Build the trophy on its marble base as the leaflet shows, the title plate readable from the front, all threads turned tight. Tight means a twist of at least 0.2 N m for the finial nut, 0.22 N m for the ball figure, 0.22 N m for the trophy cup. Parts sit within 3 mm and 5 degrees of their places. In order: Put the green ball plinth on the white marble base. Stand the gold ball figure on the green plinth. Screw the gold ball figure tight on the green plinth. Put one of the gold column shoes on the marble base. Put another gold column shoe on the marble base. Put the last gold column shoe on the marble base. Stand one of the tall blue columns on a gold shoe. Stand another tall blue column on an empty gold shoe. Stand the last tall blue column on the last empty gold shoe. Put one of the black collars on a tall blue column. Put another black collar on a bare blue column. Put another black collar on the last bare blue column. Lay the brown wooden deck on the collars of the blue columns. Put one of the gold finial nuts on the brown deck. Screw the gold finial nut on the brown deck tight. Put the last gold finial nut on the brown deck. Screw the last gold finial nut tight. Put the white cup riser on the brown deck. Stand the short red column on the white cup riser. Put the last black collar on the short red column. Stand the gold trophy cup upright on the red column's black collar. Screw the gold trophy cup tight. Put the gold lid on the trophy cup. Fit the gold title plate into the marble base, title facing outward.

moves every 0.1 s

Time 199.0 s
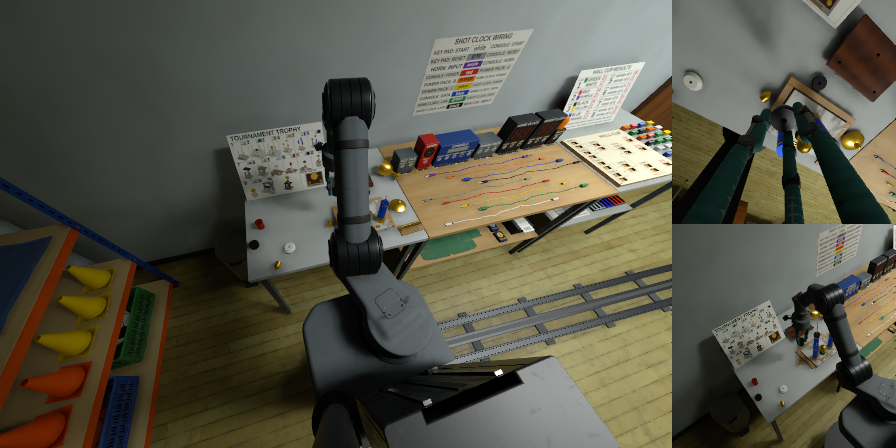C556 R502665400499600501501499600040e505556354 E483556

R537479466
R535481469
R530486473
R520499482
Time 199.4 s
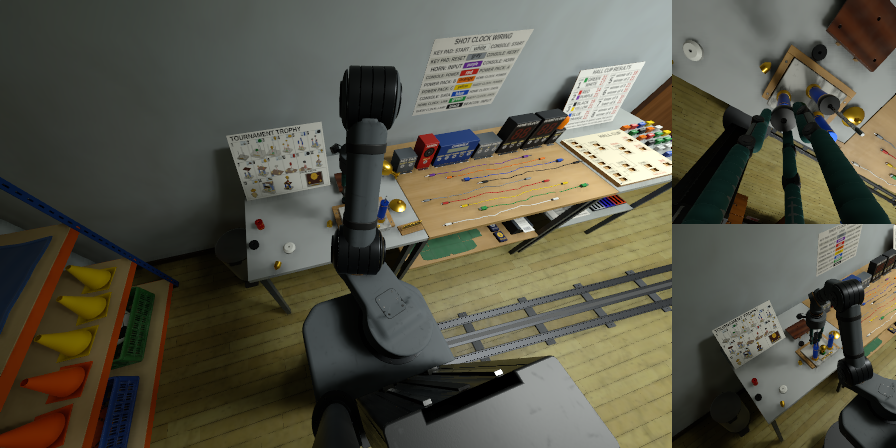C556 R515658387499600501501499600040e512547342 E483556

R511510491
R504510497
R501504499
hold
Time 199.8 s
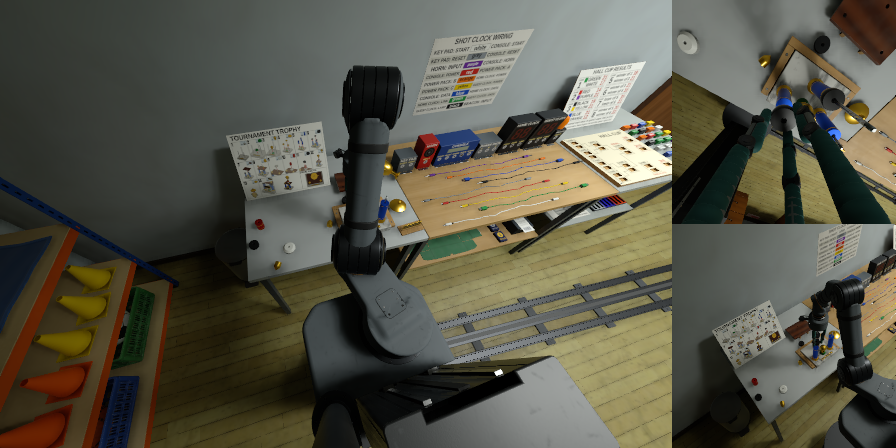C556 R517661386500600500501500600040e514547342 E483556

hold
hold
hold
hold
hold
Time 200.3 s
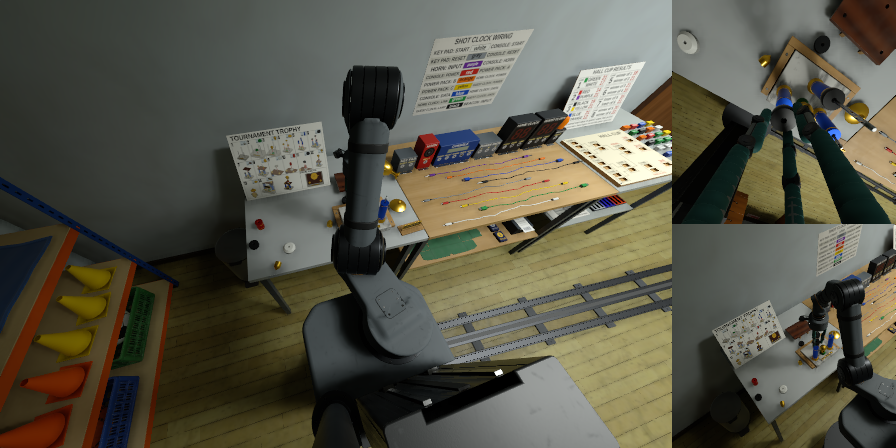C556 R517661386500600500501500600040e514547342 E483556

R500502500
R501504500
R501504500
R500504500
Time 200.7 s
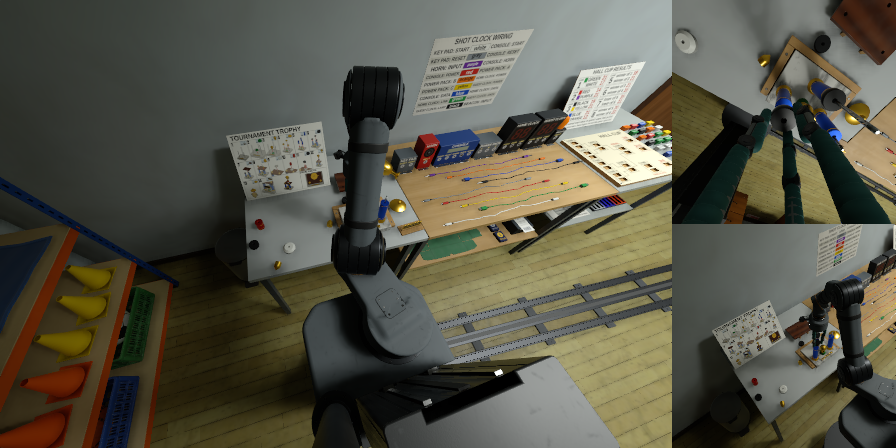C556 R517662386500600500501500600040e514548343 E483556

R500504500
R500504500
R500503500
hold
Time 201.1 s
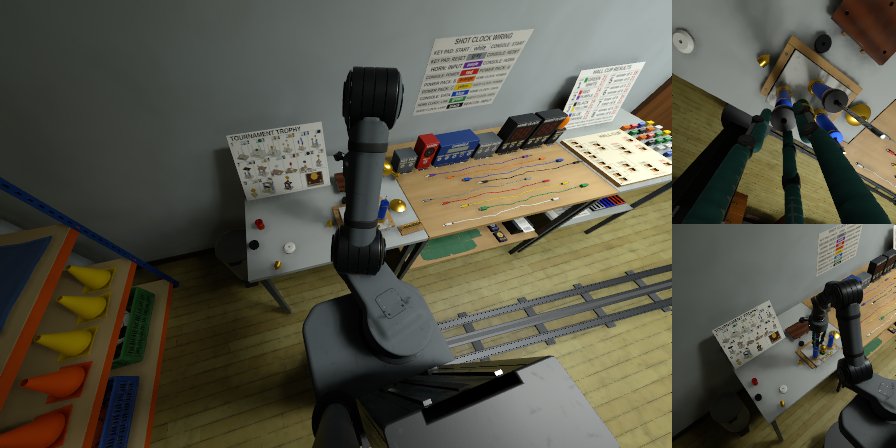C556 R517664386500600500501500600040e514548344 E483556

hold
hold
R500510500
R500519500
R500519501
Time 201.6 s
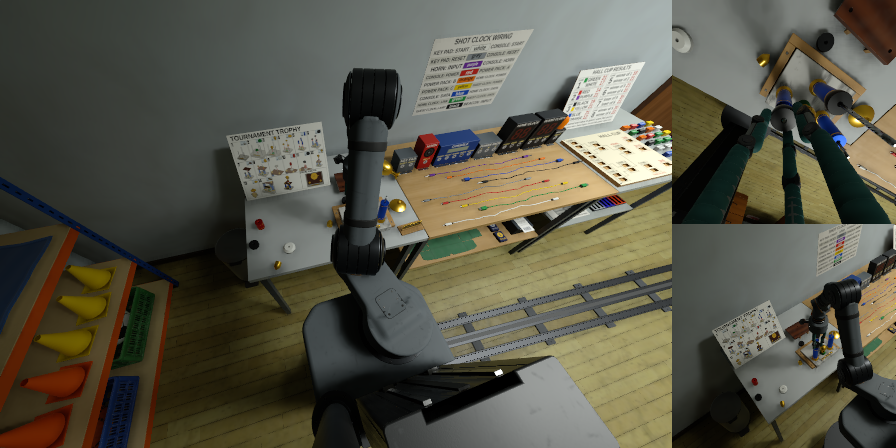C556 R517668386500600499501501600040e514550347 E483556

R500514500501500500513
R500508499
hold
hold
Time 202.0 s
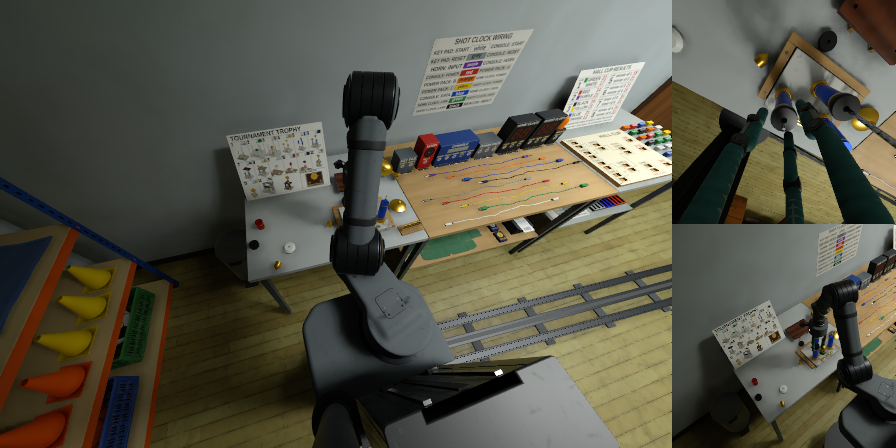C556 R517672386500600500501500600053e514552349 E483556

hold
hold
R499487500
R496477500500500500509
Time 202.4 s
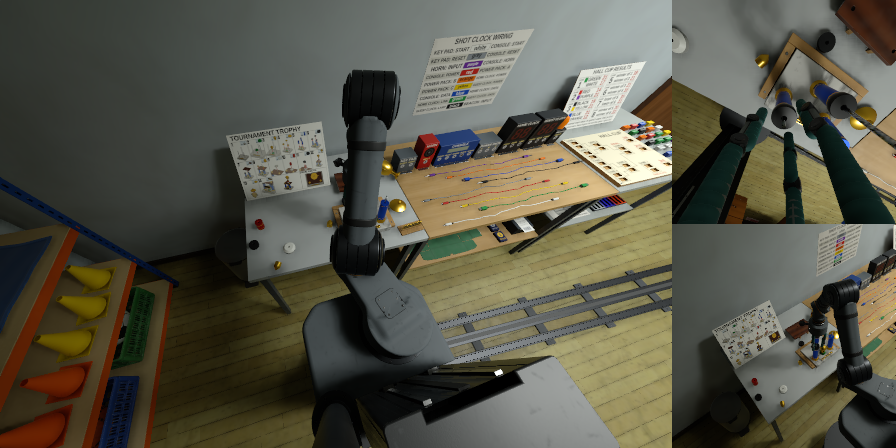C556 R517668386500600501501499600053e514551347 E483556

R486480497
R474490494
R462503493
R454512491
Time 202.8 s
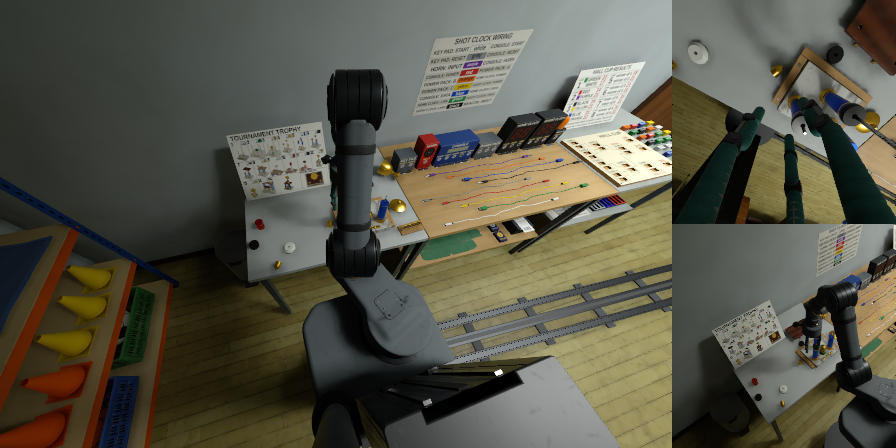C556 R504666383500600500501500600062e507549343 E483556

R451515490
R450515489
R451515490
R451515490
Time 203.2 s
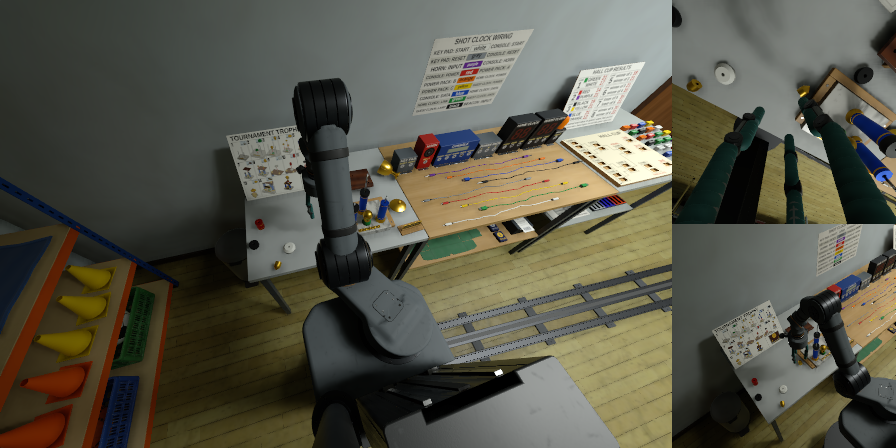C556 R483673379501600500501500600062e493552343 E483556

R450515490
R450515490
R451515490
R451515490
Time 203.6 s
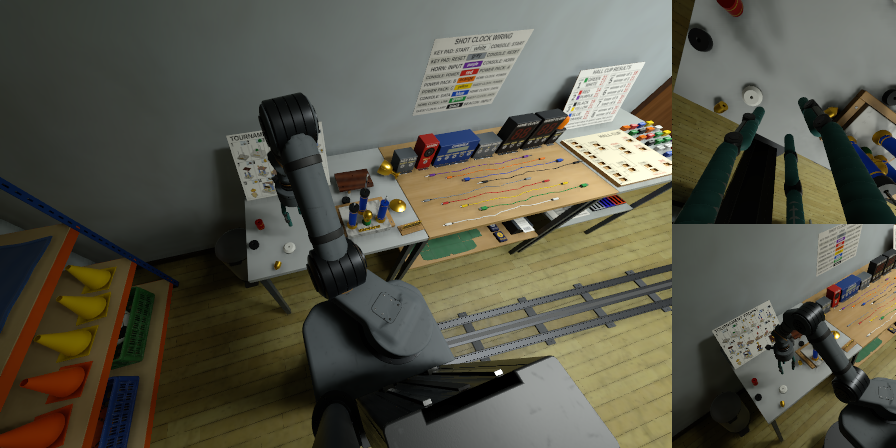C556 R461680374501600500501500600062e478558342 E483556

R451515490
R451515490
R451515490
R451515490
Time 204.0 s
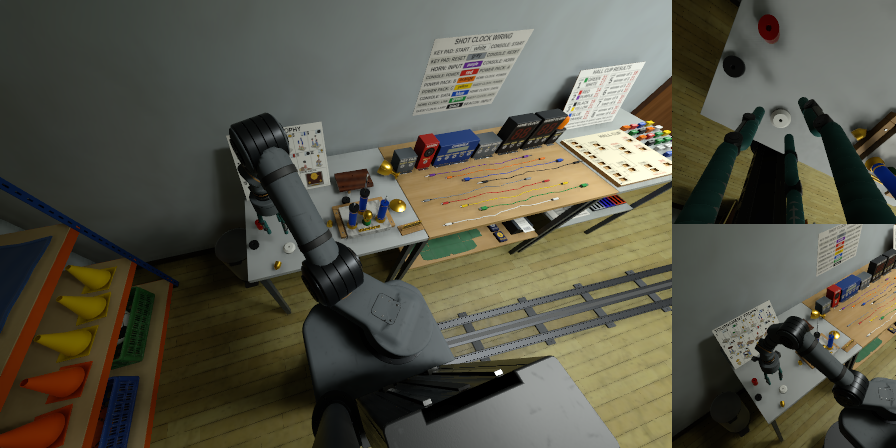C556 R439686370501600500501500600062e464566340 E483556

R450515490
R451515490
R452515490
R456515491
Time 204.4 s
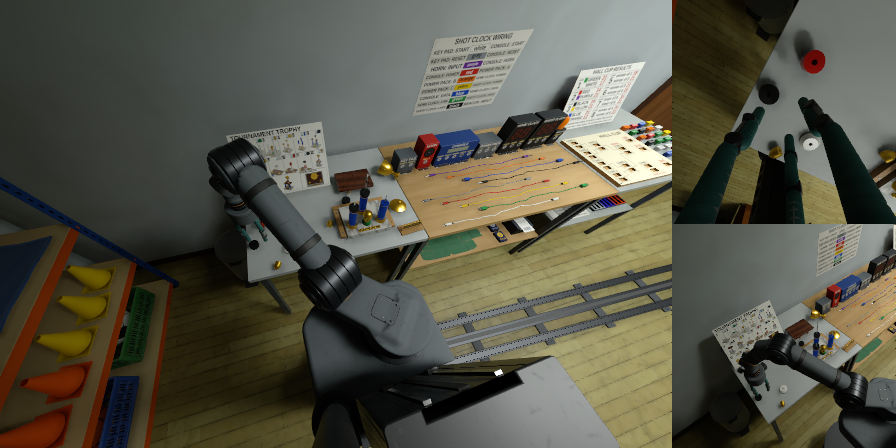C556 R418693365501600500501500600062e450577337 E483556

R470517494
R484517498
R495511500
hold
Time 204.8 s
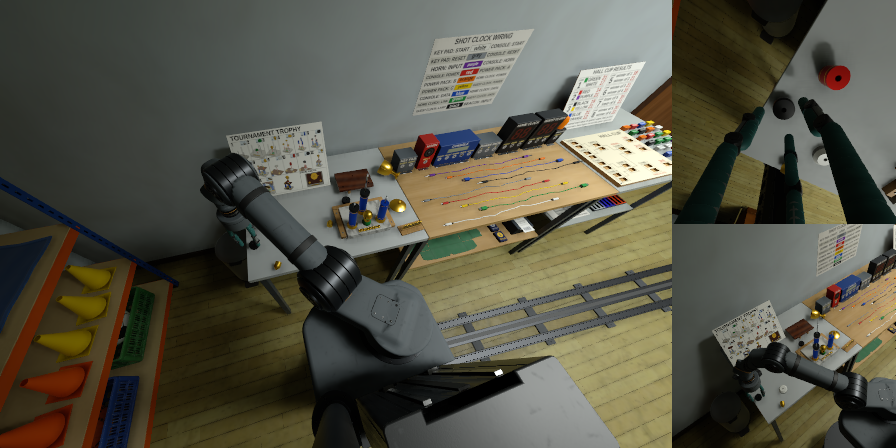C556 R412699364501600500501500600062e445585336 E483556

R500500500
hold
hold
hold
hold
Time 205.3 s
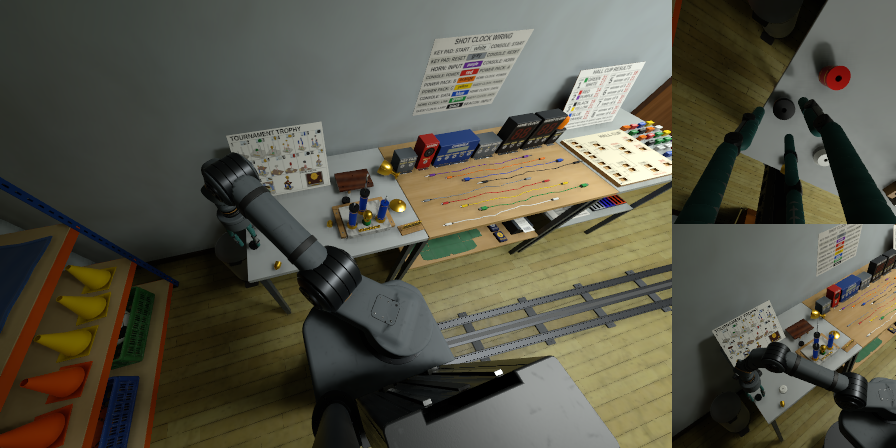C556 R412699364500600500501500600062e445585336 E483556

R500510500
R499520501
R499521501
R499516501
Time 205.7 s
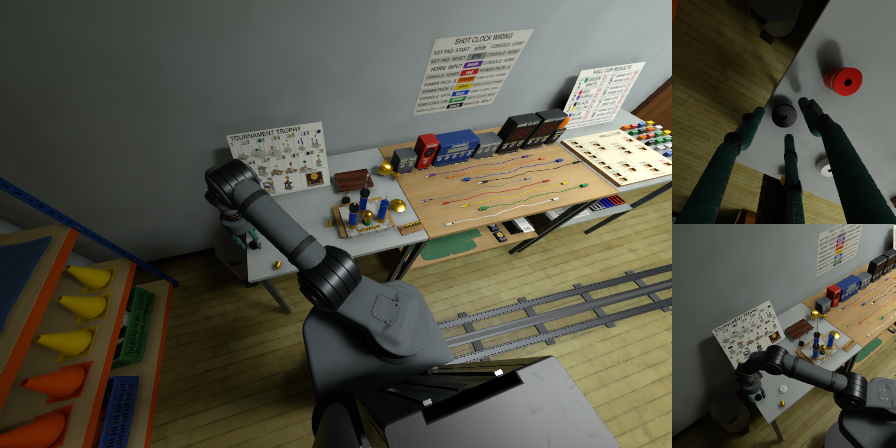C556 R412706364501600500501500600062e444590337 E483556

R500511500500500501500
R501507500
hold
R500501500
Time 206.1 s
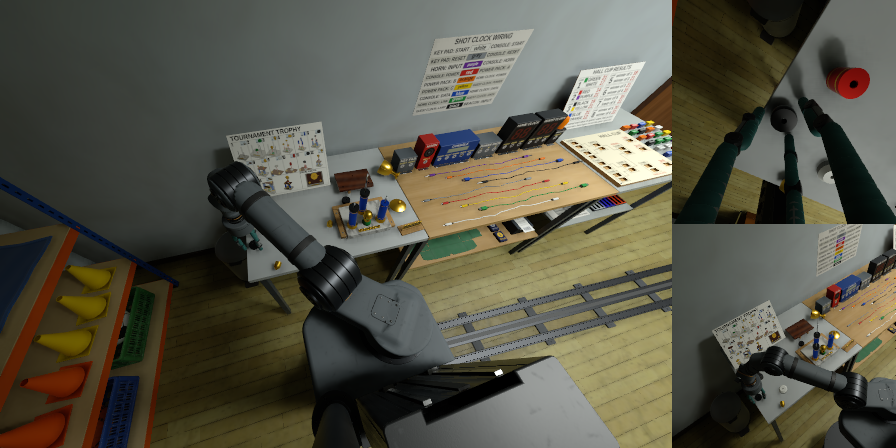C556 R412709365500600500501500600062e443592338 E483556

hold
R500500499500500500475
hold
R500500500
hold
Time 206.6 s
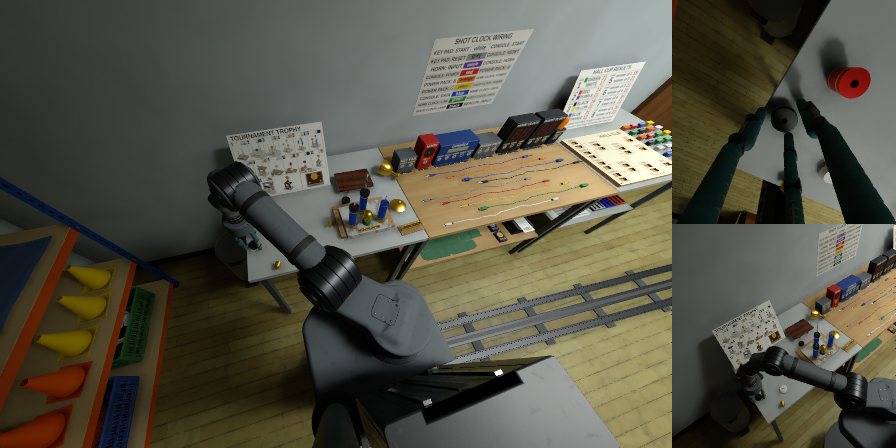C556 R412709364500600500501500600051e443592338 E483556

hold
hold
hold
hold
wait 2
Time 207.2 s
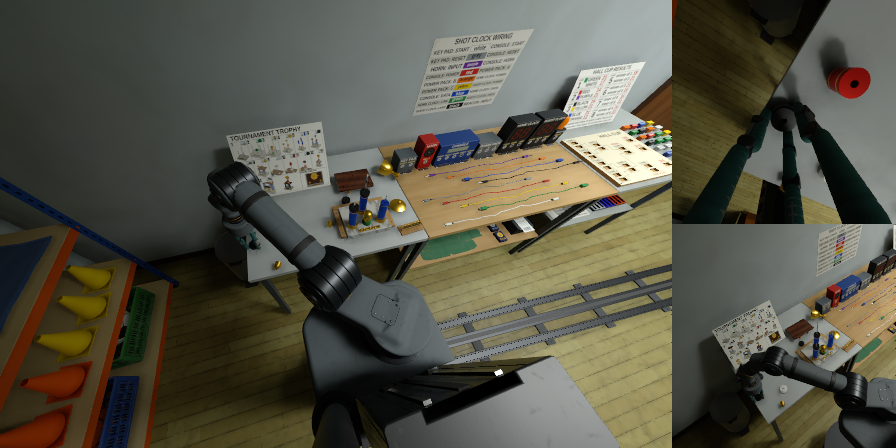C556 R412709364500600500501500600041e443592338 E483556

R500487500
R501472500
R504459501
R510455502
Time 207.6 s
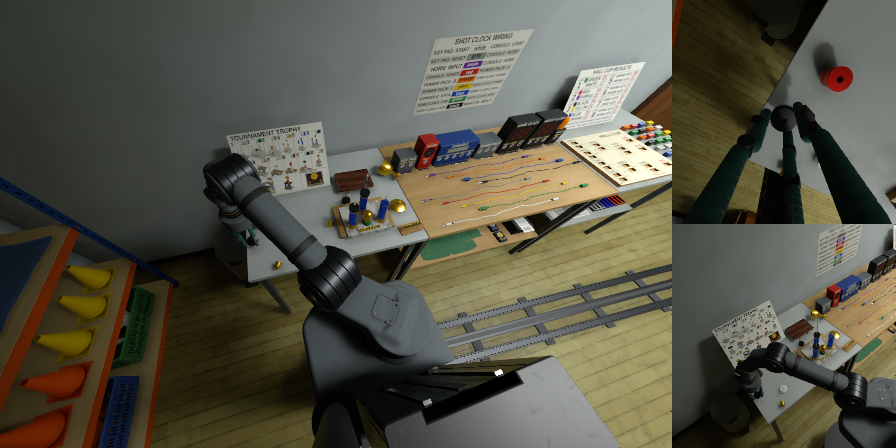C556 R412698365499600501501499600041e445584336 E483556

R525462505
R540473509
R549480511499500499500
R551483512
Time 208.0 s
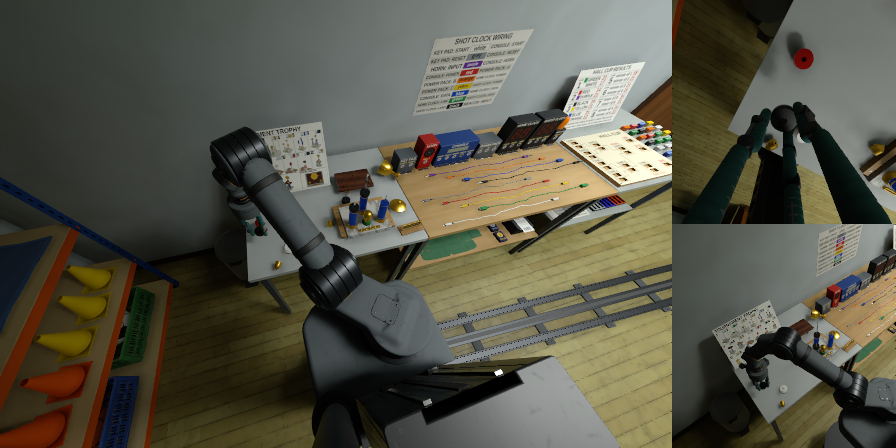C556 R427685368499600501501499600041e456569336 E483556

R550484511
R550484511
R551485511
R551485511
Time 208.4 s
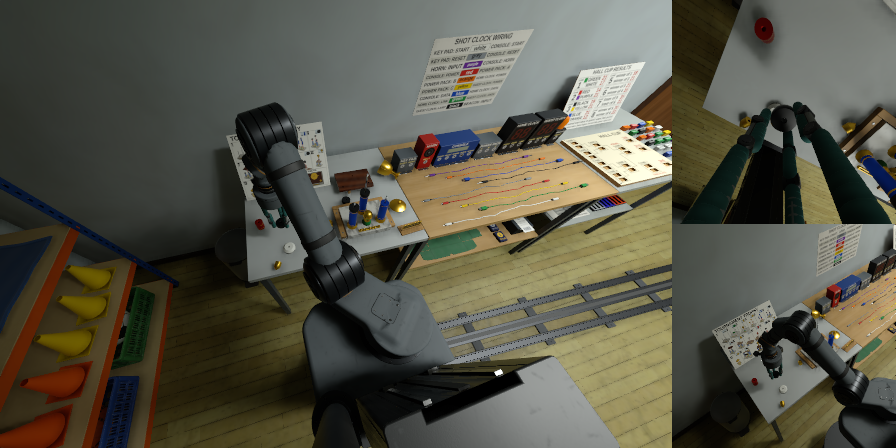C556 R449678373499600500501500600041e471560339 E483556

R550484511
R550484511
R551484511
R551484511
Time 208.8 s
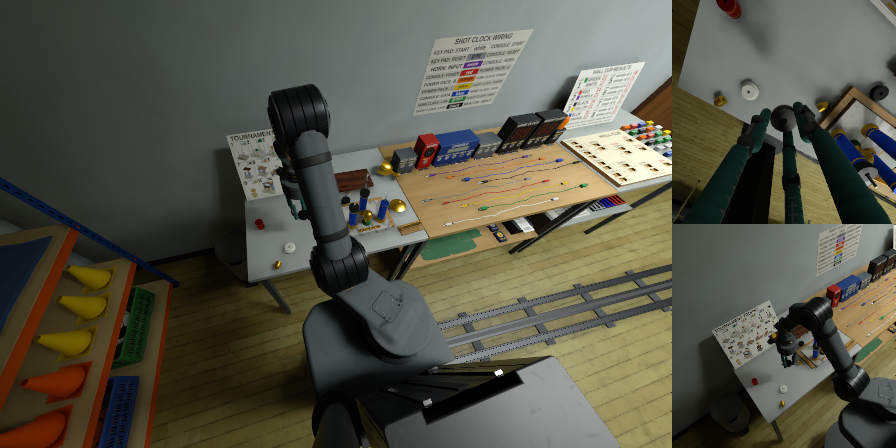C556 R471670377499600500501500600041e486553340 E483556

R550484511
R549484511
R550484511
R550484511
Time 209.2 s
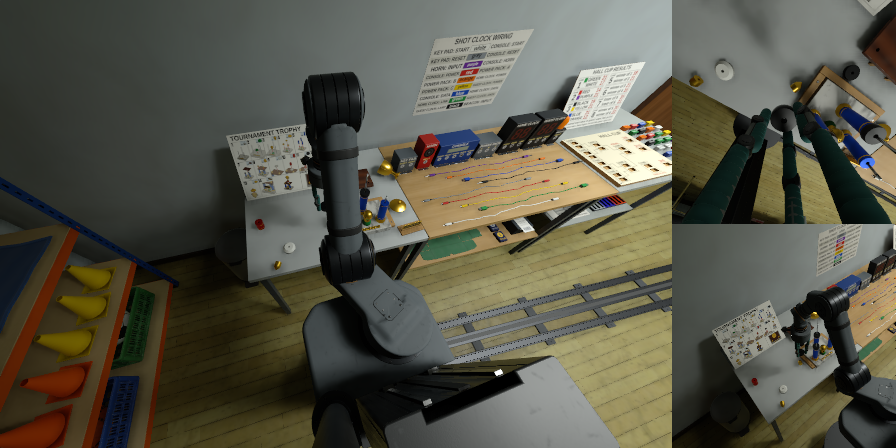C556 R492663382499600500501500600041e500548340 E483556

R550484511
R550484511
R550484511
R549484511
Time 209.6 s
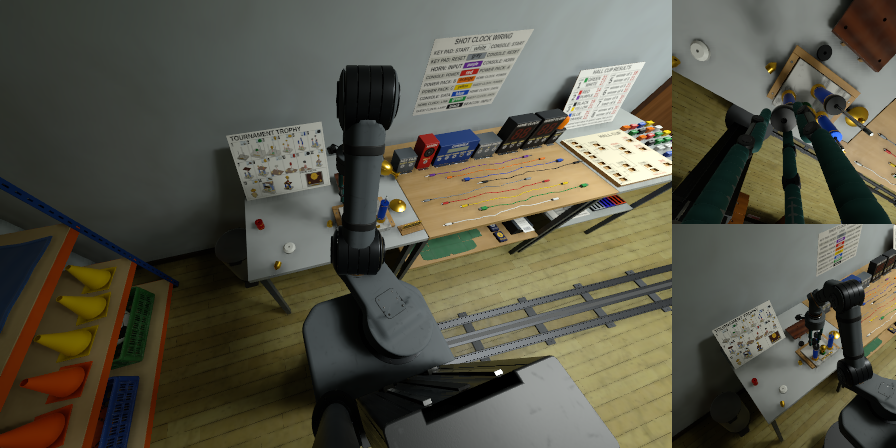C556 R514656387499600500501500600041e513546340 E483556

R549484511
R550485511500500499500
R550488511
R548494510
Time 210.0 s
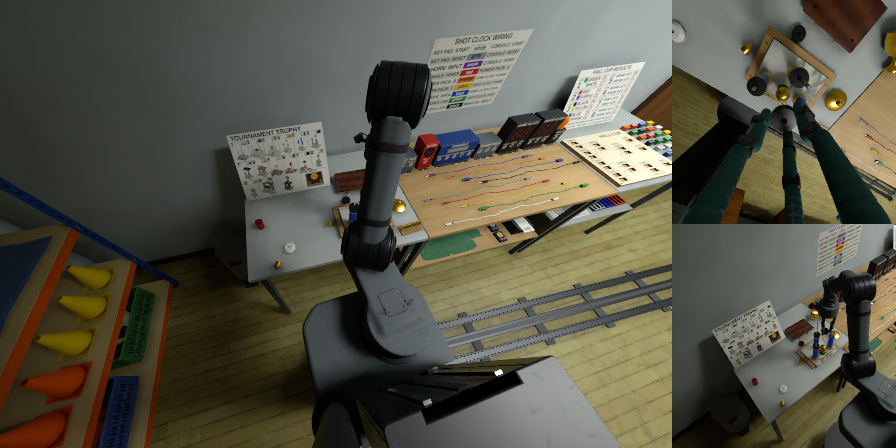C556 R536650391500600500501500600041e525546342 E483556

R539509509
R528524507
R515529504
R505525501
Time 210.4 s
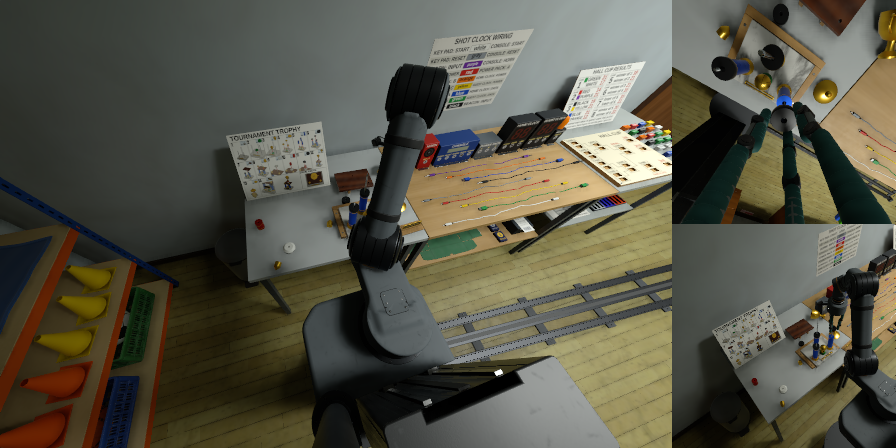C556 R549657394499600499501501600041e534550348 E483556

R500514499
R499504500
R499500500
hold
hold
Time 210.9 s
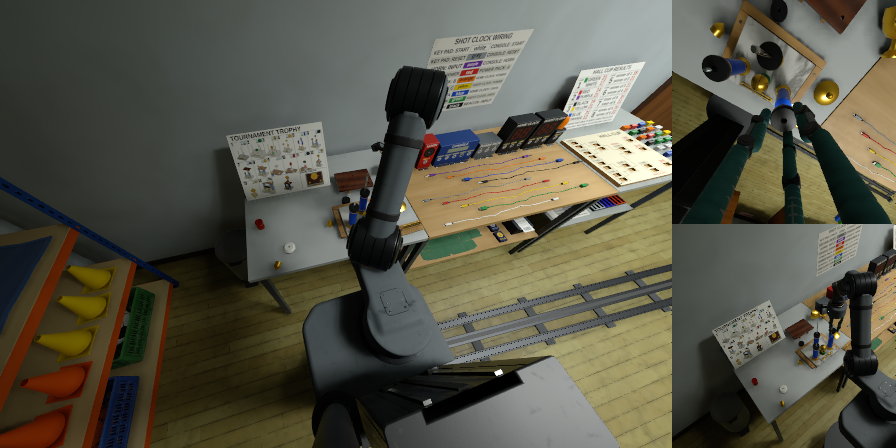C556 R549661394500600500501500600041e534551350 E483556

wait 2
R499501500
R499503499
R499504499
R500505500
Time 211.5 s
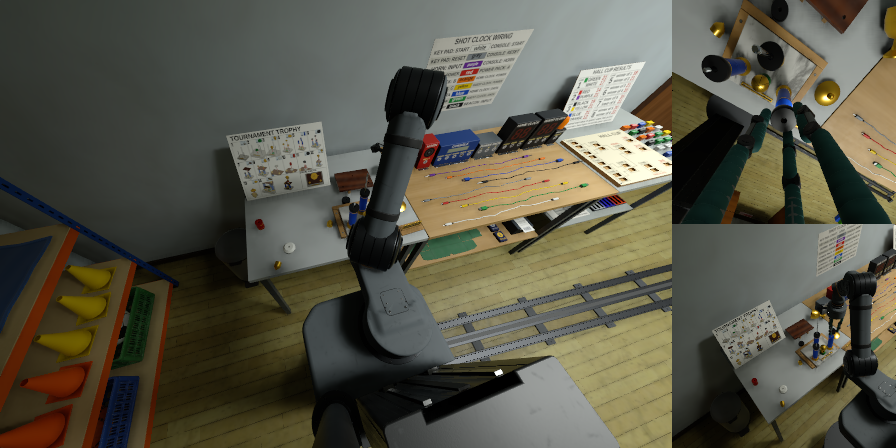C556 R549662394500600500501500600041e534551350 E483556

R500505500
R500505500
R500503500
hold
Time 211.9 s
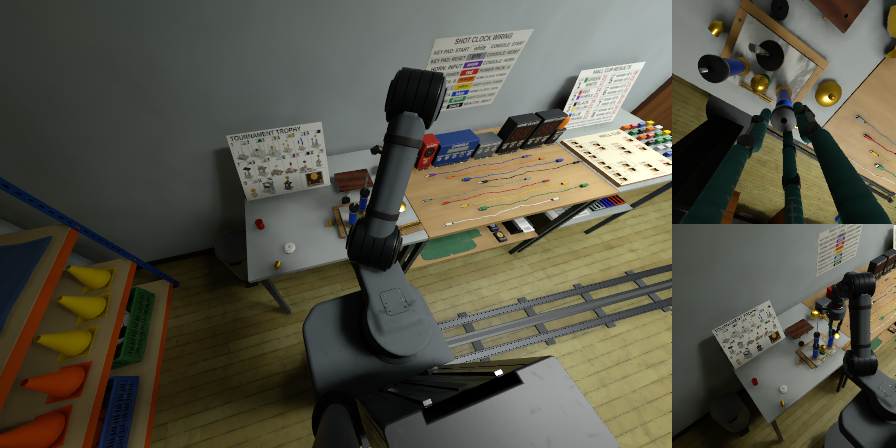C556 R549664394500600500500500600041e534552351 E483556

hold
R500507500
R500514500
R500515500
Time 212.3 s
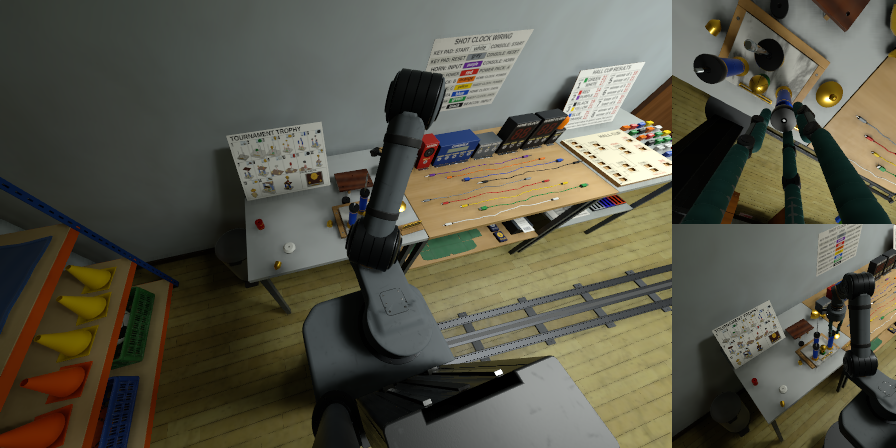C556 R549667394500600500501500600041e535553353 E483556

R500513500
R500511500
R500508500500500500512
R500505500
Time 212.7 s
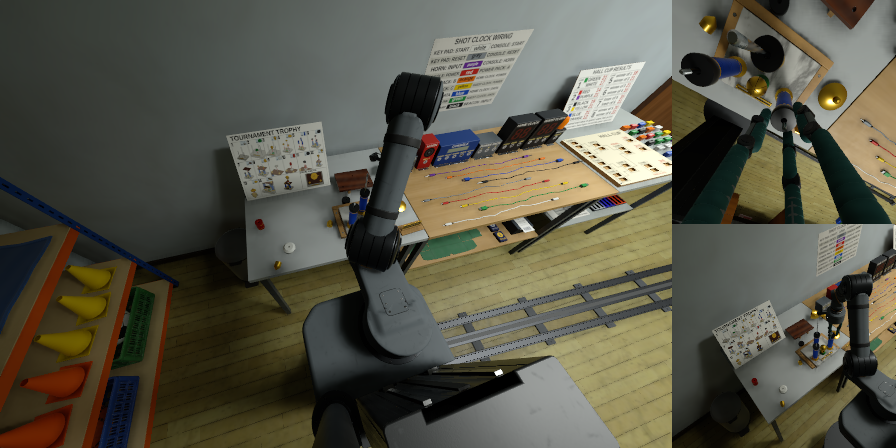C556 R549672394500600500501500600042e535556355 E483556

hold
hold
hold
hold
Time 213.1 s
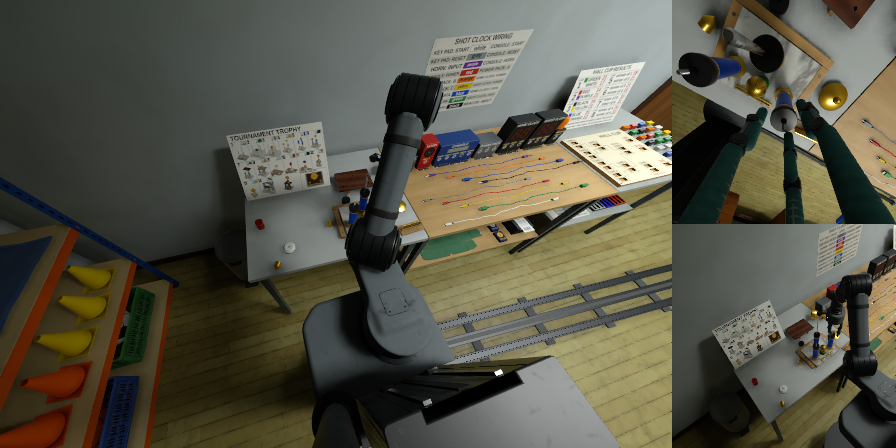C556 R549672394500600500501500600053e535556356 E483556

R500486500
R500471500
R500458499
R500450500
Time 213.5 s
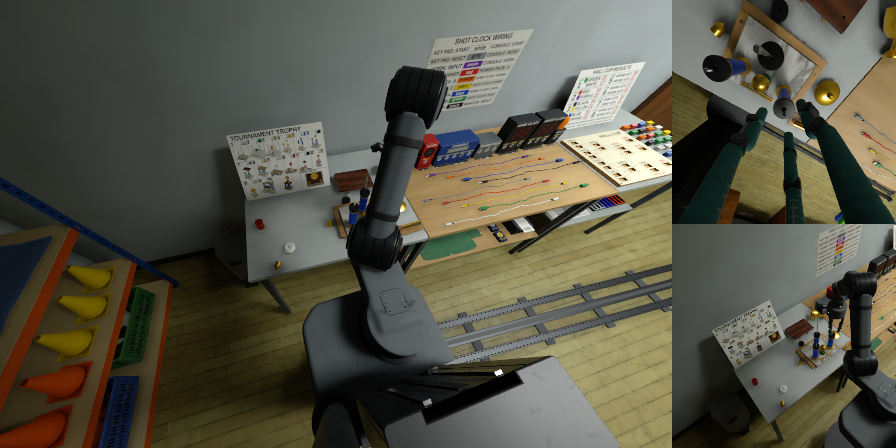C556 R549658394500600500501500600053e534551350 E483556

R498447503500499500500
R496450506501496499487
R490463517503490497500
R483480529505483494500
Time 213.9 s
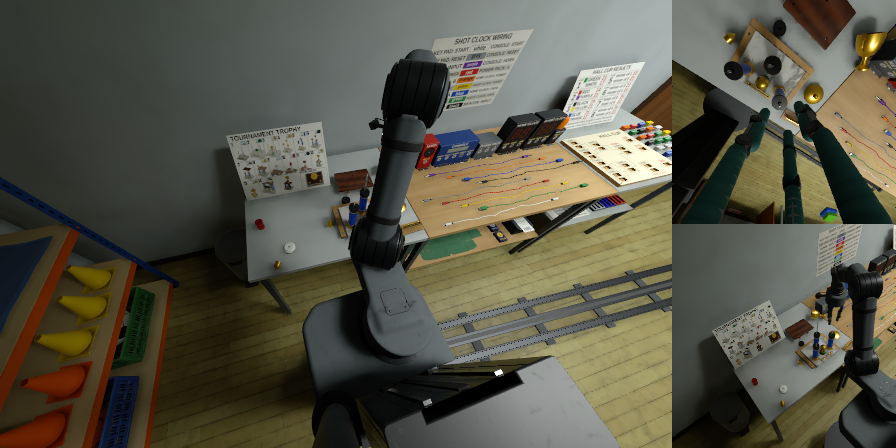C556 R546640399503600504490496599041e530546343 E483556

R477499539506478491500
R474512544506476490500
R473517545506475489500
R474518545507474488500
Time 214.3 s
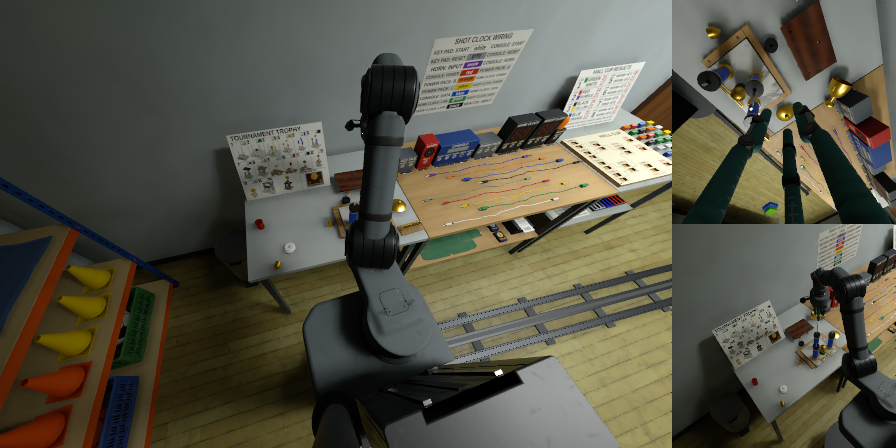C556 R535645418515598516455493589040e522550350 E483556

R473519545506475487500
R473519544505475486500
R473519545505475485500
R474518545505476484500
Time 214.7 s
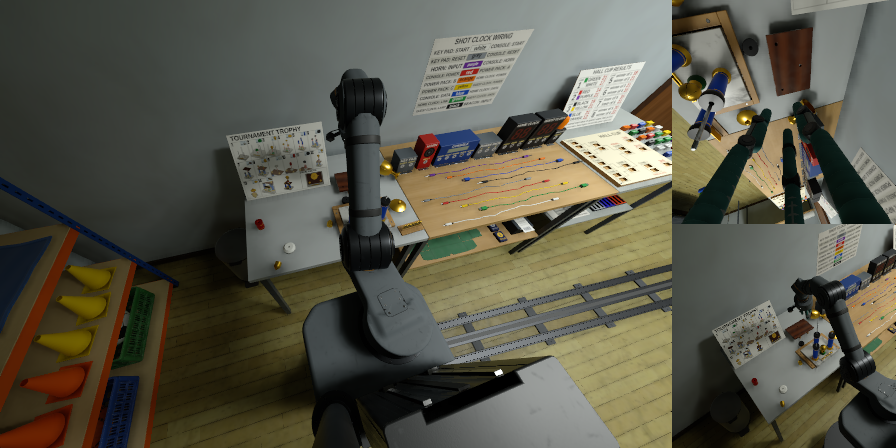C556 R524653437527592529425501566040e511559360 E483556

R473519542504475483500
R473520537502474481500
R475522527501474478500
R478522517501474476500
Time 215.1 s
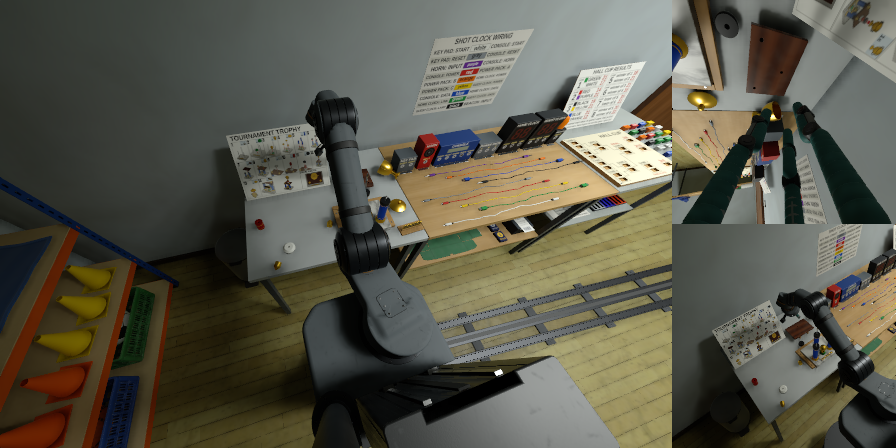C556 R513662450539582542410526534040e499572368 E483556

R479522508500474475500
R481522501499475474500
R483523497498477473500
R483523494497479472500
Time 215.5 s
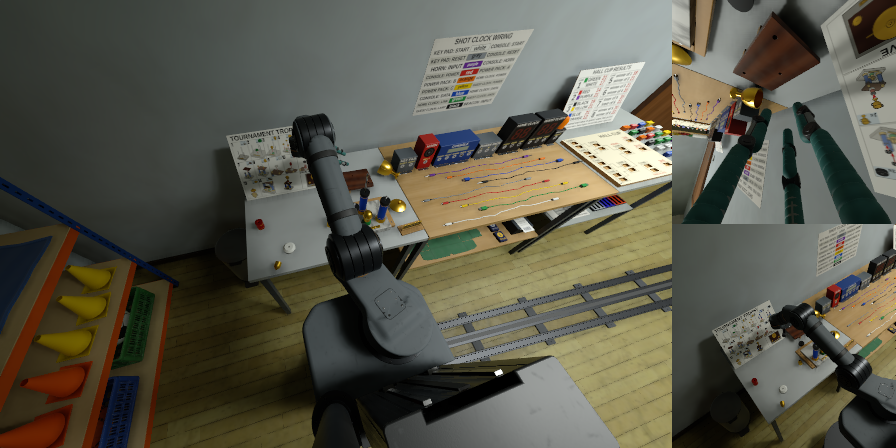C556 R505672451550566556420560501040e486582368 E483556

R482522493495480471500
R483522492494481470500
R484523492494483470500
R484523493495486471500
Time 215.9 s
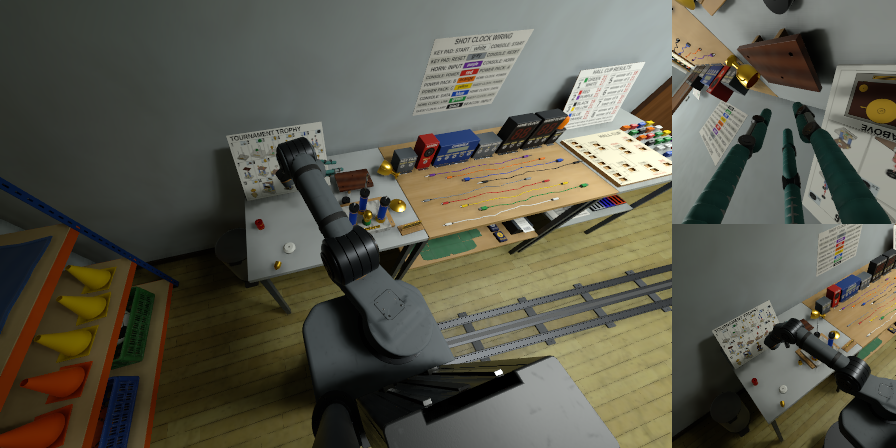C556 R498681448559547566457587476040e474597367 E483556

R488523494496490478500
R493521496497495487500
R499512498499498495500
R500504500
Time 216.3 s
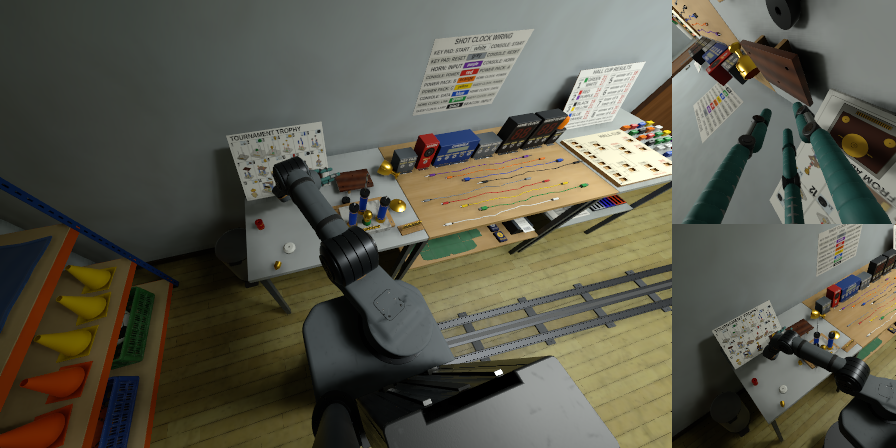C556 R496688446561539569474592471040e469612366 E483556

hold
R500500500
hold
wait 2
R501512502
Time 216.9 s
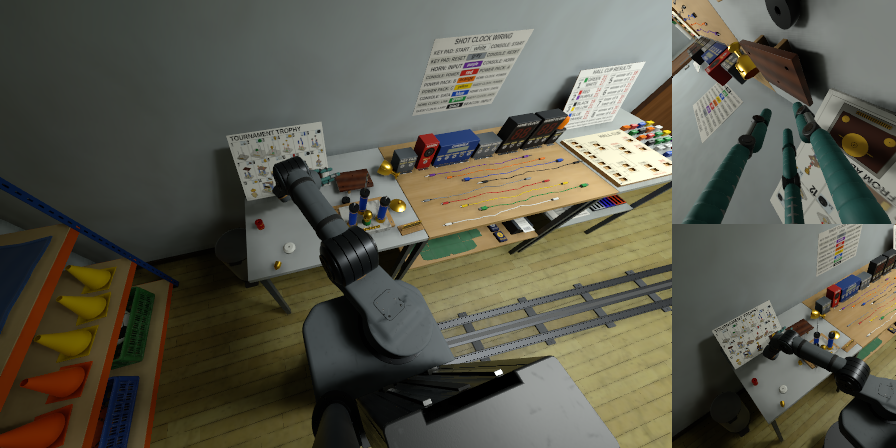C556 R495688446561539569474592471040e469611366 E483556

R503524504
R505530506
R505528507500499500500
R507520508
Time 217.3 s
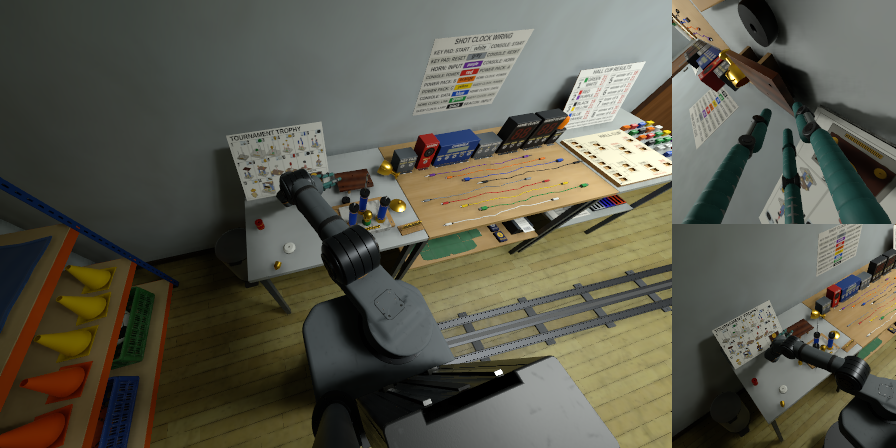C556 R497699448561539569474592471040e471625366 E483556

R508512509
R508506510
R508503510
R507502508
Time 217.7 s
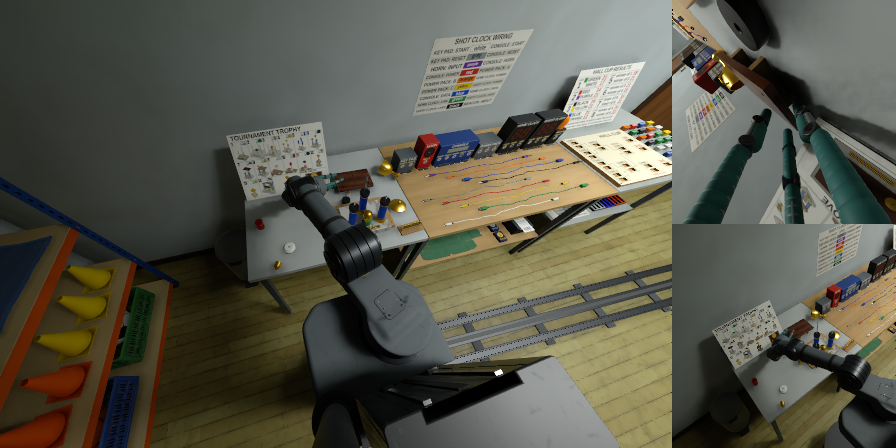C556 R501703453561539569474592471040e475630367 E483556

R505502506
hold
hold
hold
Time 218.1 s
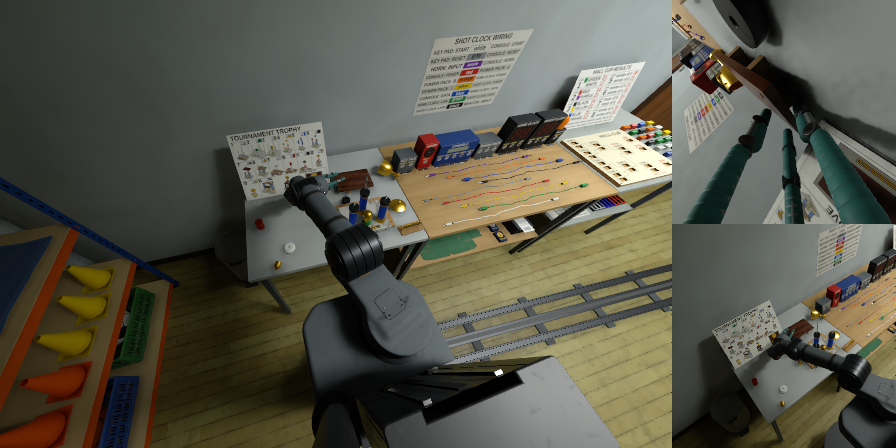C556 R502703454561539569474592471040e477632367 E483556

R500500501500500500473
hold
R500500500
hold
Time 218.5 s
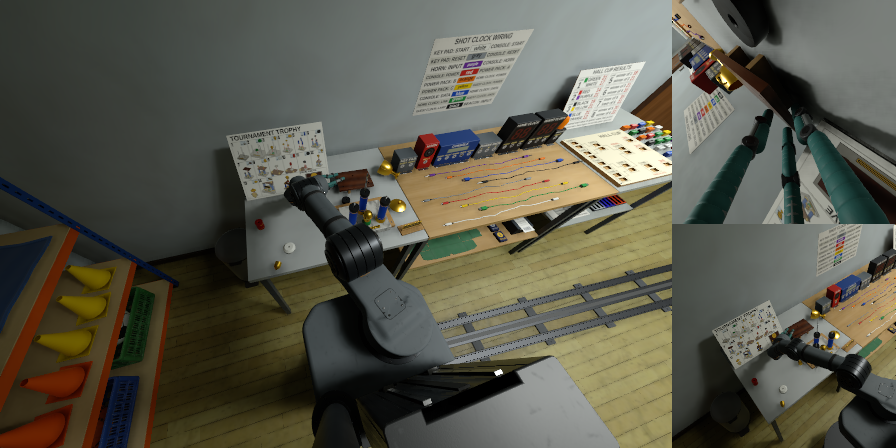C556 R502703454561539569474592471033e477632367 E483556

hold
hold
hold
hold
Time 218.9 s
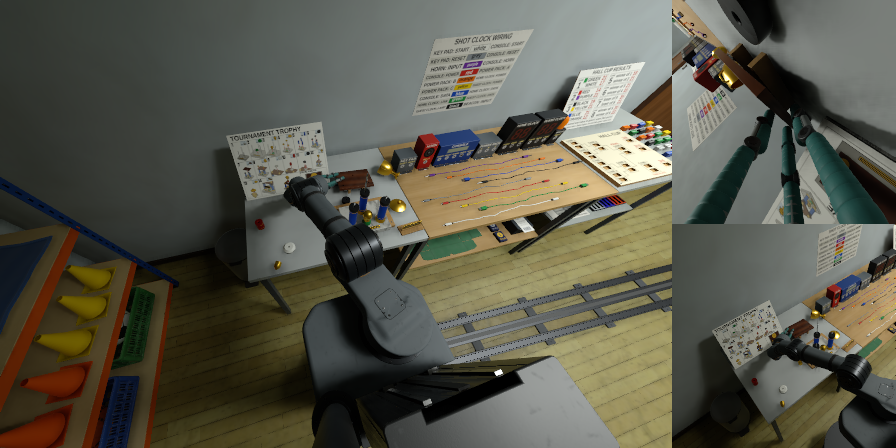C556 R502702454561537570476593472030e477633367 E483556

hold
hold
hold
R499496500502500499500
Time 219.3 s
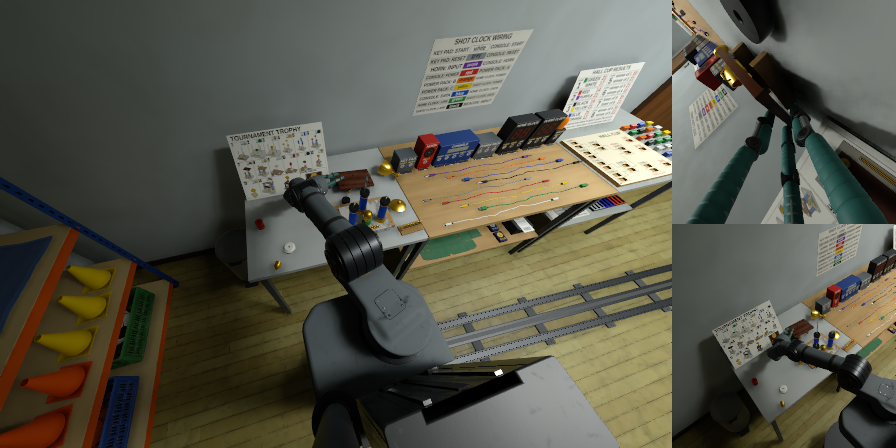C556 R502702455562535570477594473028e476633367 E483556

R499485499506500496500
R498478499509500493500
R496475498510500491500
R497468498512501490500
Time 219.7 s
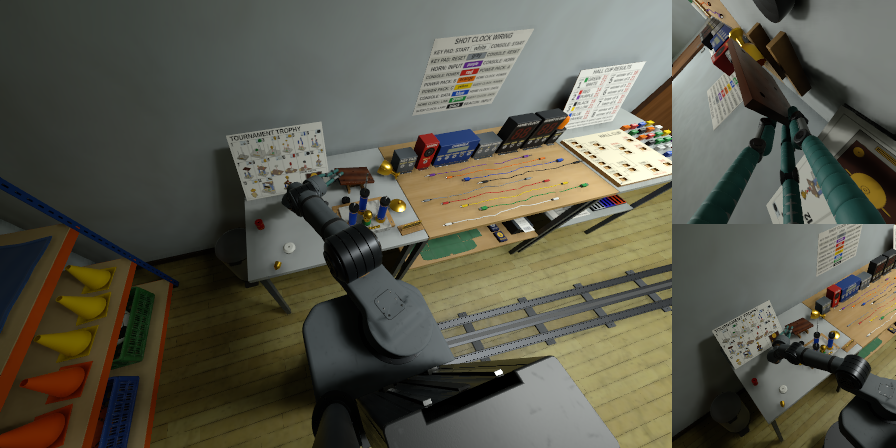C556 R502693454564518574489598486021e475636364 E483556

R499466497512501491492
R499464498509500493500
R500461499505500495500
R500458499503501497500
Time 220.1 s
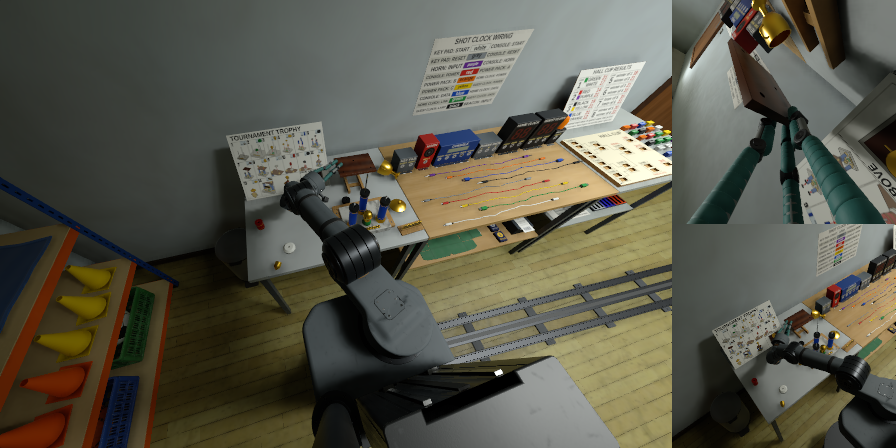C556 R501678453565502576499600499020e472631364 E483556

R501457499
R501457499e494458500
R501458498e496458499
R501461490
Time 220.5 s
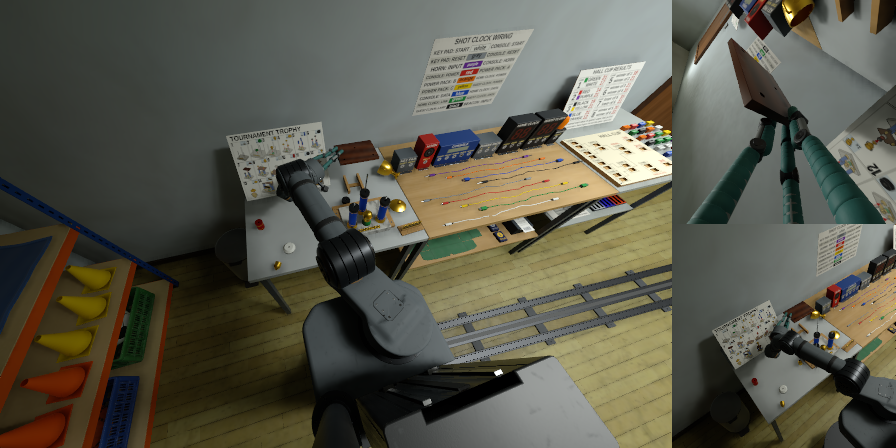C556 R501659453565501576499600500020e470611366 E483556

R504465482500500499500
R505474472
R506483464
R505488460501501499500
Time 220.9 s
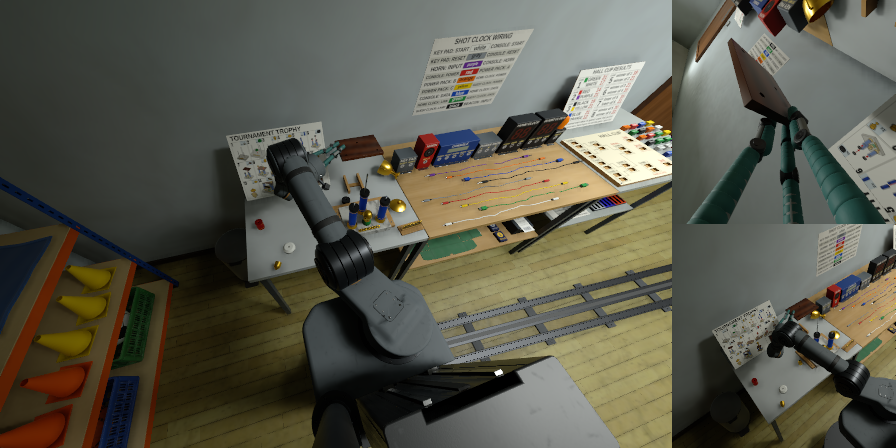C556 R503647442564501577499600499020e468594363 E483556

R506490460
R507490460501501499500
R507489459
R507489459
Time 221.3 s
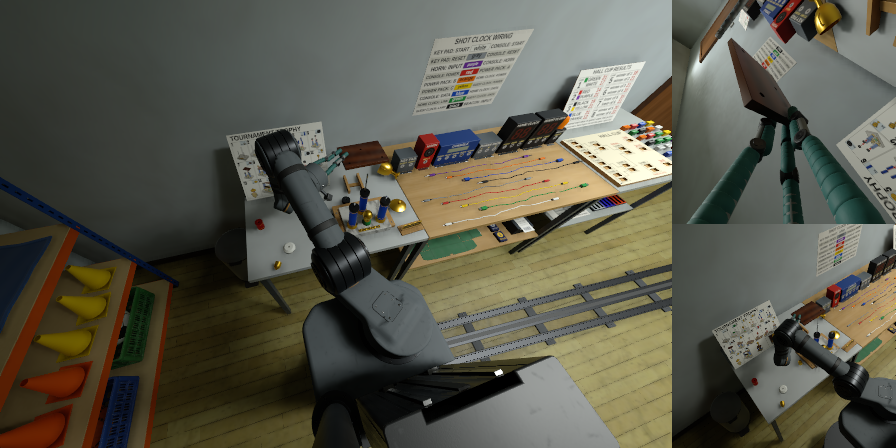C556 R505643424564501577499600500020e465585356 E483556

R507490460500501499500
R507490460
R507490460501501499500
R505495462501500499500
